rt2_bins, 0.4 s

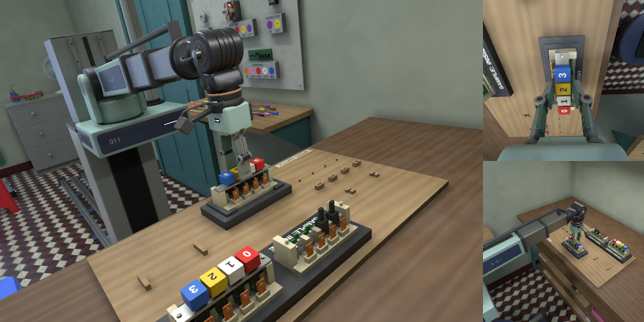R 718 5 97, 0 0 -100, -100 0 0, 32. Base. Camera 1196 -319 352, -76 53 -38, 62 77 -15

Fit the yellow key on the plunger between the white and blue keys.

0 125 129 146 128 128 128 95 128 128 128
